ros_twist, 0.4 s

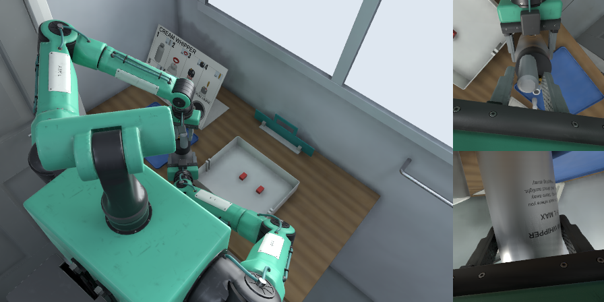R 502 290 107, 69 66 -30, -69 72 0, 79. L 492 270 260, 0 0 -100, -49 87 0, 38. Base. Camera -99 -277 1270, 51 31 -80, 60 -79 7

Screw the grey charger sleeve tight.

right_twist: {linear: {x: 0.000, y: 0.000, z: 0.000}, angular: {x: 0.00, y: 0.00, z: 0.00}}
right_gripper: {position: 0.069}
left_twist: {linear: {x: 0.001, y: 0.001, z: 0.000}, angular: {x: 0.00, y: 0.00, z: -0.54}}
left_gripper: {position: 0.000}
cmd_vel: {linear: {x: 0.000, y: 0.000}, angular: {z: 0.000}}
